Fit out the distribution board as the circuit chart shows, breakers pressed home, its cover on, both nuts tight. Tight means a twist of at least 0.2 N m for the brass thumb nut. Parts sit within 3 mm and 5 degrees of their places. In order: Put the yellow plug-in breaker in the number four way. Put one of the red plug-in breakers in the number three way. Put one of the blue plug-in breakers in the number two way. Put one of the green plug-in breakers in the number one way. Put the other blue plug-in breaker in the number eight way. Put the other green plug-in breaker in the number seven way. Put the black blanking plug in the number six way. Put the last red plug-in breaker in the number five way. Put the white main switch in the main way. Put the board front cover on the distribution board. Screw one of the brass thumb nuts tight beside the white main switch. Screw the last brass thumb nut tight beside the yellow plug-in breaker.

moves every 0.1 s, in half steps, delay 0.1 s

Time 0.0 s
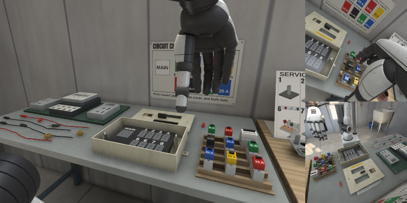C518 R522529353499600501548500588136t521485675i530648677m506649678r482650673l460647646e410473304

hold
Ri499500500m500498500
Ri497500500m500473498r500485502l500497502
Ri494500500m501437479r501441491l502469509
Ri493500499m502424446r502417458l509424494
Rm503447440r503432425l510415454
Rm502479459r502470436l506448436
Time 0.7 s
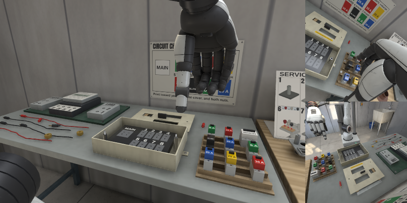C518 R522529353499600501548500588103t521484675i523645677m507572638r484571645l467585649e410473304

Rl501487452
Rm500499491r501500492l500501482
Rm500500493r501500497l501500496
Rl501500497 B496503500
Rl501500497 B485509500
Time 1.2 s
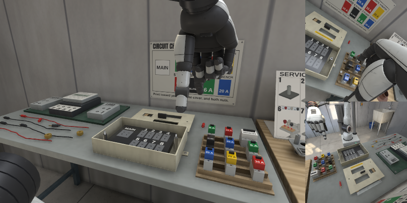C518 R522529353499600501548500588097t521484675i522643678m509562606r486557595l470554589e410473304

B471517500
Rl500501498 B460523500
B455526500
B457525500
B463522500
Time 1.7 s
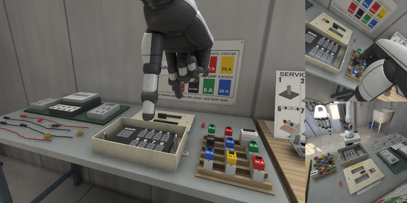C518 R504529342499600501548500588097t521484675i522643678m509562605r486557594l470555585e394473295

B475515500
B489507500
hold
hold
hold
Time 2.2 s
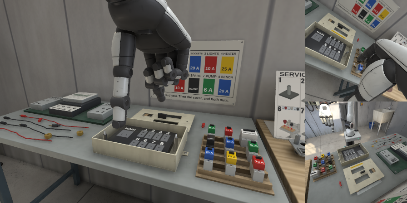C518 R495529337499600501548500588097t521484675i522643678m509562605r486557594l470555585e382473288

hold
hold
hold
R525504509497498494500t500502501i499500500
R552510521496496487500t500507501i500494500
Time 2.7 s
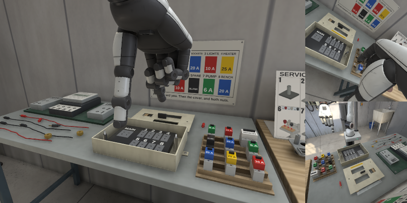C518 R495529337500600500548500588097t521484675i522643678m509562605r486557594l470555585e383473288

R573516531492496483500t500511501i500490500
R584520537491494477500t500514501i500489500
R590520538491494475500i500490500
R592520538493494475500i500489500
R594520538493494473500t500503498i500490499
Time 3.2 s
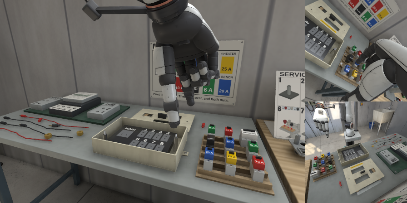C518 R518534346517598492543500590073t522501678i522627678m509562605r486557594l470555585e396471289

R592520538491494473500t500508500i500490500
R592520538491492473500t500511500i500488500
R590524538491492473500t500512500i500488500
R586534535493494475500t500510500i500488500
R575544532495494477500t500510500i500495500
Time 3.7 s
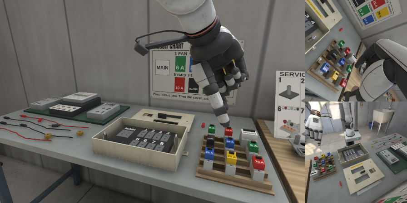C518 R544541355539591485537499593050t522514677i522609678m509562605r486557594l470555585e414471295

R559560526497496479500t500510500i500495500
R542572517498496484500t500510500
R523570509t500499500i500498500
R508556503499498494500t500510499i501486498m500500498r500501498l501501498
R500532500t500503500i500499500m500500501r500501500l501500500
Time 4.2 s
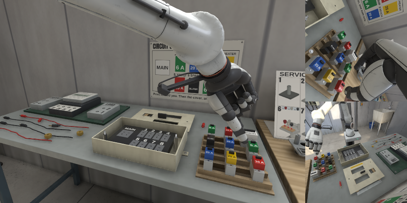C518 R558558360549585483534499594037t522524677i522603678m509562605r486557594l470555585e426474300

Rt500506500i499502500m500500501
hold
Rt500501500
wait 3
R498496500
hold
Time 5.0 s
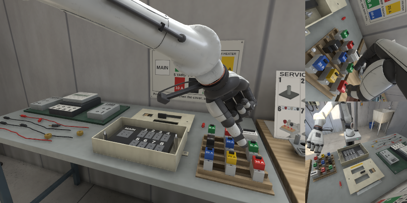C518 R558561360551585483534498594030t521531677i521602678m509562606r486557594l470555585e427474301

hold
hold
R490512499t500497500i500503500
R480526497
R476530497502502500500t500498500
R480524497
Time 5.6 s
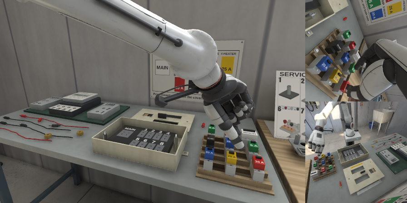C518 R556563360550585483534498594033t521529677i522604678m509562606r486557594l470555585e426474301

R488514498
hold
hold
R498524500498500500500t500504500i500498500
R498548500t500506500i500496500
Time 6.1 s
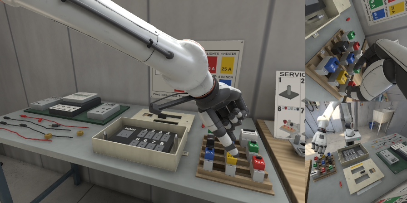C518 R553567360550585483535498594034t521528677i522605678m509562606r486557594l470555585e425473300

R498550500i500496500
R500534498t500505500i500496500
R498518498t500504500i500496500
Rt500504500i500496500
Rt500504500i500496500
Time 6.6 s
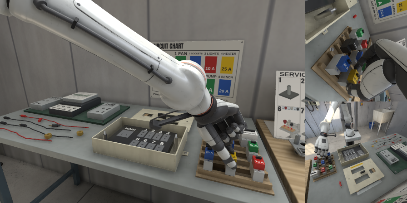C518 R553577360550585482535499594024t521536677i522600678m509562605r486557594l470555585e428474302

Rt500504500i499495500
Rt500504500i499495500
Rt500505500i500495500
Rt500501500i500500499
Rt501507498i501492498m500500499r499500499l500500499
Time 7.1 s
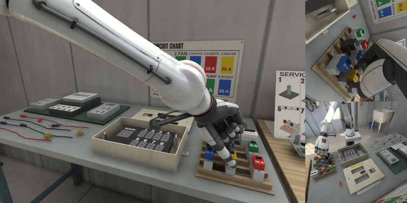C518 R553577360550585482535499594017t521540677i521595679m509562605r486557594l470555585e428474302

Rt501514496i502484496m500500495r499500496l500500496
R498496500t502520494i503479494l501500496
R498474500m500500495r500500496l501501496
R498446500m500500496r500500496l501501496
R498424500m500500496r500501496
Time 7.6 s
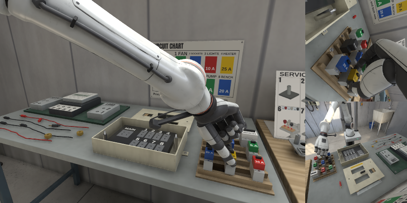C518 R553575360550585482535499594014t522542676i522594678m509562600r486557589l470556581e427474301

R494420503m500500496r500501496l500501497
R477422519m500500496r500501496l500501497
R461436539m500500496r500501496l500501497
R445462555500500500500m500500496r500501496l500501497
R433484568
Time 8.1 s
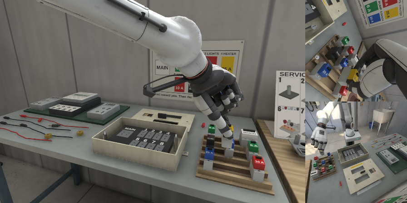C518 R549556364550585483535498594014t522542676i522594678m509562594r486558583l469558575e419472299

R428496573500498500500m500501497r499502498l500501498
R428498573
R428498573
R428500573
R430500572
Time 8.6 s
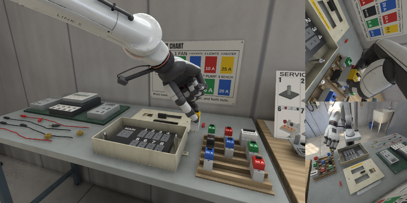C518 R530554384551584483534499594015t522542676i522594678m509563589r485560580l469559573e413471299

R428500572502498502500
R433508566
R442520559
R461542539
R479556520502498500500
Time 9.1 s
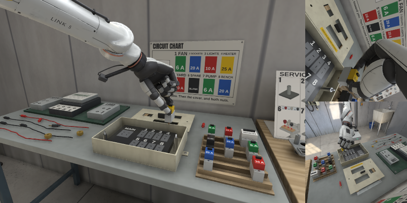C518 R512556403551585483534499594015t522542676i522594678m509563589r485560580l469559572e412471302

R493556505
R498548500
R500524498
hold
hold
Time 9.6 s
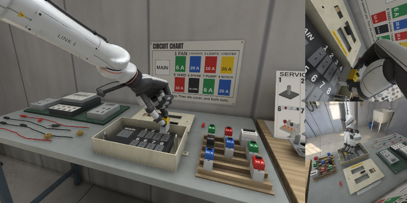C518 R509569406551585483533499594015t522542676i522594678m509563589r485560580l469559572e414472306

hold
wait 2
R501498496
hold
R500498498
hold
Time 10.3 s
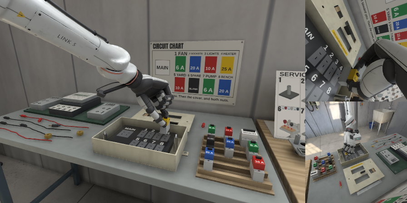C518 R509569405551585484533498594015t522542676i522594678m509563589r485560580l469559572e414472305

hold
R499508496500502500500
R497516494498504500500
R497516494
R498506498
R502502498
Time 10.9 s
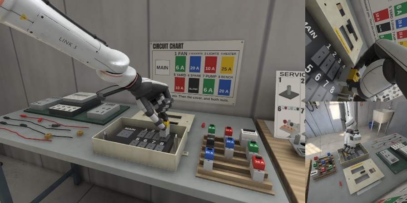C518 R509572405550584482535499594015t522542676i522594678m509563589r485560580l469559572e415472306

R504500499
R504500499
R504500501
R504502501
R504502499
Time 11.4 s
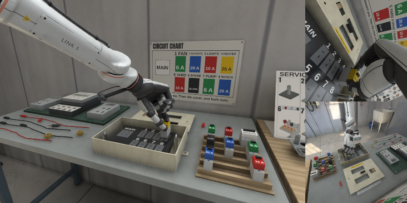C518 R510573405550584482535499594015t521542676i522593678m509563589r485560580l469559572e415473307

R500504498
R498506498
R498502498500500500500
hold
hold
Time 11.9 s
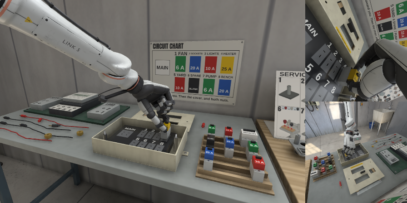C518 R510574405550585482535500594015t522542676i522593678m509563589r485560580l469559572e416473308

R498498500
hold
Rt503518495i502482495m500501499r500501499
R501506496504500499500t503515496i502485496
R499514496506500499500t502513497i501487497m500501500
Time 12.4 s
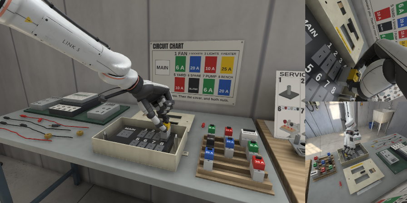C518 R510574405550585482535499594015t522542676i522593678m509564589r486560580l469559572e416473308

R498520498t502512497i501488497
R500524500t502511497i501489497
R504532499i502490498
R506536497t503510498
R506534497
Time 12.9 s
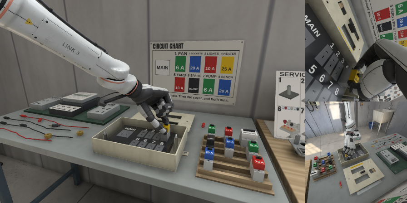C518 R509577405551584484535496594017t519541676i521593677m509564589r486561579l469559572e416473308

hold
R506522497t504510499
R504508497
R502500496
R502494496
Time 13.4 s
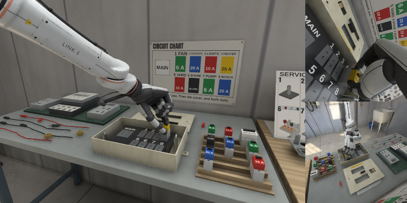C518 R509576405551585484535497594016t519541676i522593678m509564589r486561579l469559572e416473308

R502494496i501491498
hold
Rt501509498
Rt500509498
Rt500507498i500493498
R500498498t500502500i500498500
R502496498t500499500i500501500
R502474498t500499500i500501500
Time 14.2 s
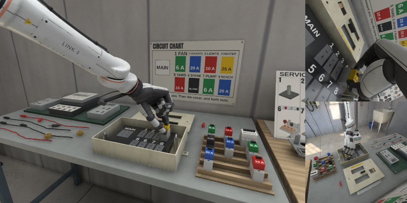C518 R509576405551585484535497594018t520540677i522594678m509564589r486561579l469559572e416473308

R505450495t500498500i500502500
R521436478t500498500i500502500
R541440461t500494500i500506500m500499505r500499502l501498503
R559464447500500500500t500490500i500509500m500498510r500499505l500499505
R573484437i500507500m500497511r500496507l501496506
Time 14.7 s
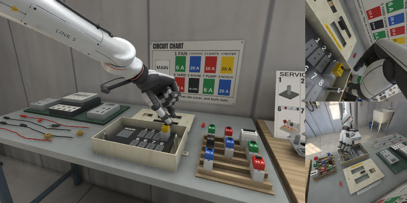C518 R516563399551585484534497594025t521535677i522599678m509563592r486560581l469558574e414472303

R578498429498500500500t501495500m500500508r500498508l501498507
R577500431m500500506r500500505l501499506
R579498431498500498500r500500506
R577498431r500500503l501500503
R576500429m500500501r500500503
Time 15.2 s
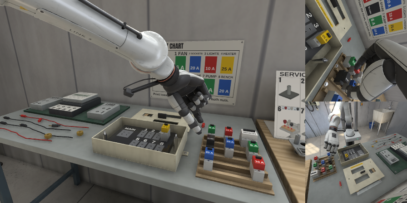C518 R537562381551585484534497594033t521529677i522605678m509562604r486557592l469556583e418472302

R575500431r500500502
R575500433498500498500
R579498431
R575500433
R571504436498500498500
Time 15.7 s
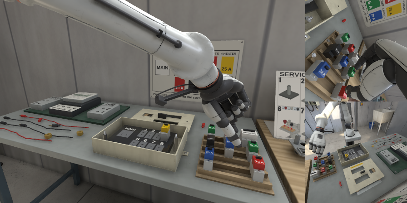C518 R559563363551584484534497594034t521528677i522605678m509562605r486557594l470555584e427474302

R550516452
R530526472
R512518487
hold
R496498499
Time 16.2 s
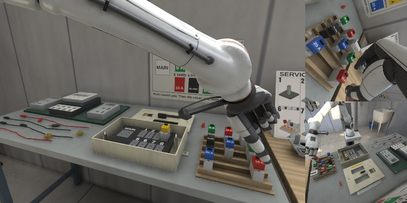C518 R569567354551584483534498594034t521528677i522605678m509562605r486557594l470555584e436477302

hold
R498504502t500503500i500497500
R500524502t500505500i500495500
R500548502t500505500i500495500
R500548500t500504500i500494500
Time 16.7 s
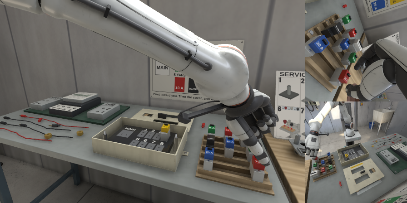C518 R569571354552584483534498594028t522532677i522601678m509562605r486557594l470555584e437477302

R498534500t500504500i500494500
R498516500500498500500t500504500i500494500
Rt500504500i500494500
R498500500500500500500t500505500i499494500
Rt500505500i500493500
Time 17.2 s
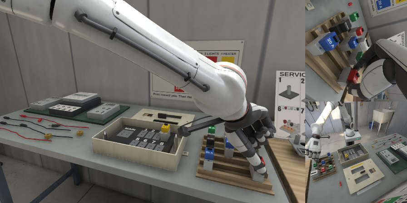C518 R570577354552584483534498594020t521537677i522594679m509562605r486557594l470555584e440479303

Rt501506500i500498499
Rt501504499i501493498
Rt502512497i502486496m500500497r500500497l500501498
Rt502519495i503479494m500499495r500500496l501500496
Rt503521494i504478493r500500496l501501496
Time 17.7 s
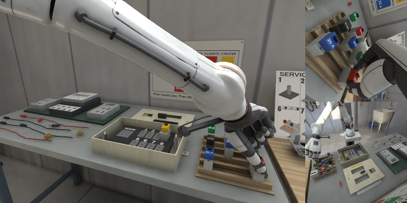C518 R569577354552584483534498594016t520539677i521591678m509562603r486557592l470556583e440479303

R498496498t503521494m500500495r500500496l501501496
R498474498m500500495r500500496l501501496
R496446499t501517496i502481495m500500496r500501496
R496422501t501519495i502479494m500500496r500501496l500501497
R491414505t501517496i502481495m500500496r500501496l500501497
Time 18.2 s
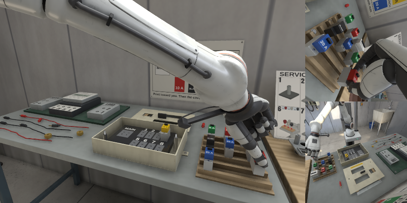C518 R569570354552584483534498594015t521539677i522591678m510561596r486558586l470557577e438478302

R473422519t502520495i503479494m500500496r499501496l500501497
R451440536t502521494m500501496r499501496l500501497
R433464552i503479493r499501497
R424486561m499502498r500502498l500501499
R419496562
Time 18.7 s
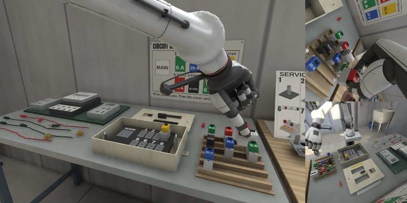C518 R558555363552584483534498594016t521539677i521590678m510563590r486559580l469559573e427474301

R419496562
R419498564
R417498566
R419498564
R419498562
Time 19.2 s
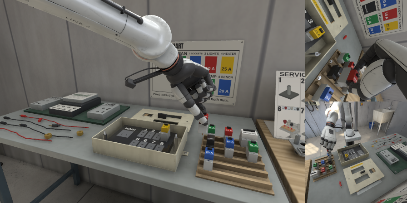C518 R535554381552584483534498594017t521539677i521590678m509564589r486560580l469559572e416472300

R419500562502500502500
R417498564
R419498564
R421502563502498502500
R426512557
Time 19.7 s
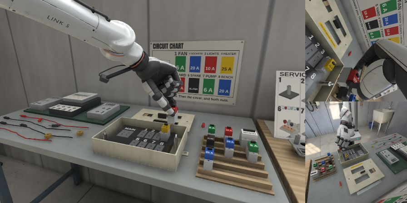C518 R513555399552584483534498594017t521539677i521590678m509564589r486560580l469559572e411471299

R438526546
R460544531
R482558514
R496558501
R498548500
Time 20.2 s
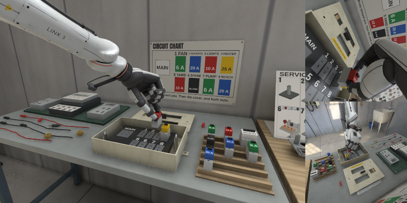C518 R501566408551584483533499594017t521539677i521590678m509564589r486560580l469559572e411472303

R498528498
hold
hold
R500502498
R502508498498500500500
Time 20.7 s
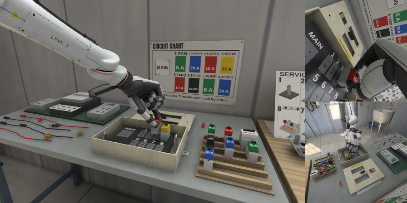C518 R501571408551584484533498594017t521539677i521590678m509564589r486560580l469559572e413472305

R502508496
R500504498
R500502498
R504502501
R506502499
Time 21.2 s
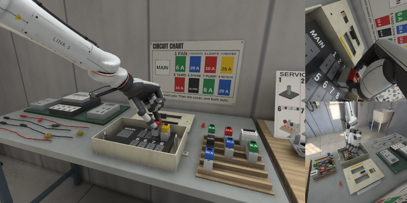C518 R502573408551584483533499594017t521539677i521590678m509564589r486560580l469559572e413472306

R504502499
R500504498
R498506498
hold
hold
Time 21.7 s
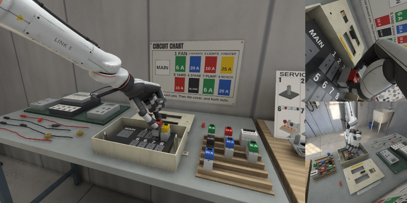C518 R502573408551584483533499594017t520539677i521590678m509564589r486560580l469559572e414472307

R498498498
R498492498
R500492498
hold
hold
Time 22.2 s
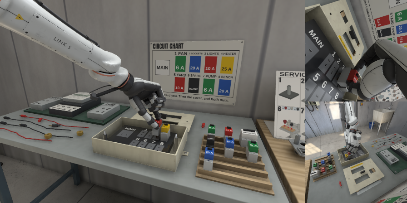C518 R502572408551584483533499594017t521539677i521590678m509564589r486560580l469559572e413472306

R496498499
R494500499500502498500
R498500498
R502502498
R504502499
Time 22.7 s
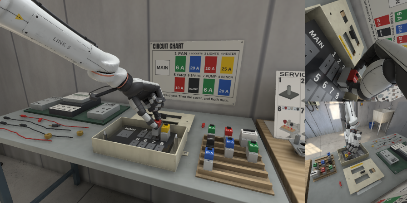C518 R502572408552584482534499594017t521539677i521590678m509564589r486560580l469559572e413472306

R504502501
R502502498
R498504498
hold
hold
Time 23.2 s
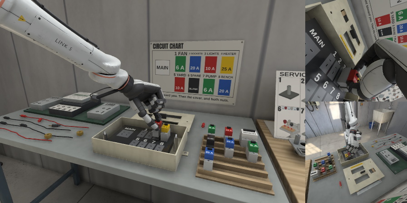C518 R502574408552584482534499594017t521539677i521590678m509564589r486560580l469559572e414472307

hold
R500506498502500498500t502518496i503482495r499501499
R498516498504500499500t501516496i502484495
R500522498t501514496i502486496
R502522498t501514497i502487497
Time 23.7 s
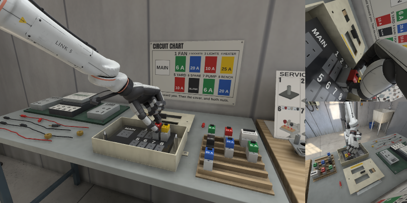C518 R502576408552584484534497594017t520539677i521590678m509564589r485561579l469559572e414472307

R502528498t503513497i502488497
R504534497t503512498
R506534497500498502500
Ri502489497
R504520497t504512498
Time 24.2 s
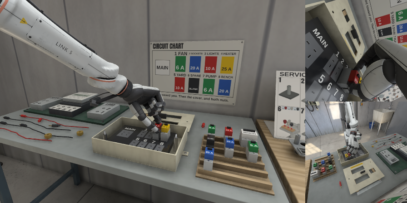C518 R502577408553583484534496594018t518538676i522590678m509564589r485561579l469559572e414473308

R502508496
R500498498
R500492498
R500492498
hold
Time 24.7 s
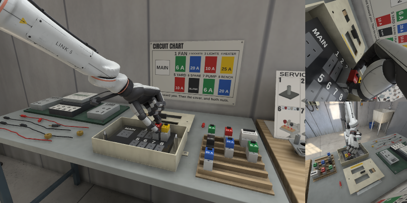C518 R502576408552584484534497594018t520538676i522590678m509564589r485561579l469559572e414473307

hold
R498496498t500506499i500495499
R498492498t499500500i499500500
R500472498t500499500i500501500
R505448493t500498500i500501500
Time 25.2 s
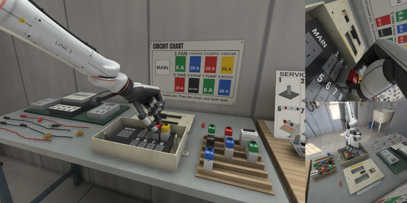C518 R502575408552584484533497594019t520537677i521591679m509564589r485561579l469559572e414472307

R517436474t500498500i500502500
R534442454t501495500i500508500m500500503r500499502l500499502
R553466436t501490500i500513500m500498510r500497509l500499505
R564488425500502502500t501493500m500499507r500499507l501498505
R566500422t501497500m500500509r500499504l502496505
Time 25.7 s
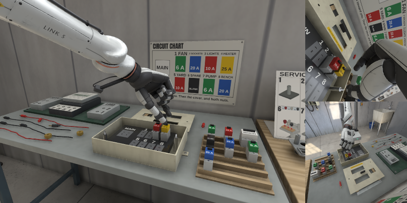C518 R511562398552584485533496594032t521529677i522602679m509562596r485558585l468558576e410471299

R569498420498500502500m500500508r500500503l501497505
R567498420l501498504
R567500418r500500503
R567502418m500500501r500500503l501500502
R562504425498500502500r500500503
